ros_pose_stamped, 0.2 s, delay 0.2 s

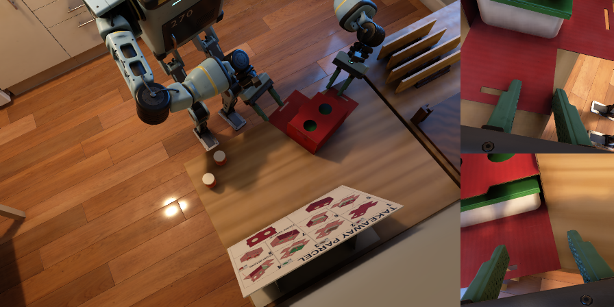R 529 4 52, 76 12 -64, 15 -99 0, 67. L 592 242 15, 11 -73 -68, -99 -15 0, 37. Base. Camera 963 -375 1038, -37 16 -91, 61 79 -11
right_pose: {position: {x: 0.5290, y: 0.0040, z: 0.0517}, orientation: {x: -0.902, y: -0.068, z: -0.424, w: 0.034}}
right_gripper: {position: 0.0672}
left_pose: {position: {x: 0.5924, y: 0.2415, z: 0.0155}, orientation: {x: 0.695, y: -0.596, z: 0.305, w: 0.262}}
left_gripper: {position: 0.0367}
base: {forward: 0.0000, left: 0.0000, turn_left: 0.000}

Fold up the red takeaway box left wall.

right_pose: {position: {x: 0.5293, y: 0.0043, z: 0.0513}, orientation: {x: -0.902, y: -0.068, z: -0.424, w: 0.033}}
left_pose: {position: {x: 0.5925, y: 0.2357, z: 0.0293}, orientation: {x: 0.725, y: -0.621, z: 0.225, w: 0.193}}
left_gripper: {position: 0.0309}
